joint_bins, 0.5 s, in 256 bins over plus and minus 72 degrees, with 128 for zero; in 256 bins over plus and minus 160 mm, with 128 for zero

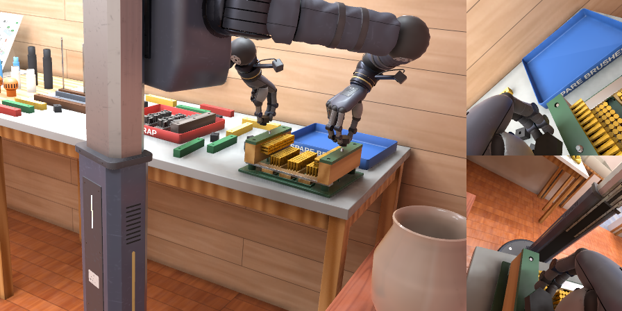R joints 82 42 -102 87 114 -96 -128, 438 -229 135, 0 0 -100, -99 14 0, 28, tips 15 26 124, 24 68 125, 6 68 125, -10 42 56, -22 42 51. L joints 44 19 -76 125 12 -114 90, 395 20 136, 0 -2 -100, -98 -19 1, 28, tips 15 -26 124, 24 -69 125, 6 -69 125, -9 -41 58, -21 -40 52. Torso joints 740. Base. Camera -775 -1063 561, 66 68 -32, 73 -68 6

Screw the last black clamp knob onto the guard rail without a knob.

128 128 128 128 128 128 128 35 128 128 128 128 128 128 128 129 128 128 128 128 128 128 128 162 118 98 118 163 128 181 35 128 128 128 128 128 128 128 128 128 127 127 127 128 127 127 128 128 128 128
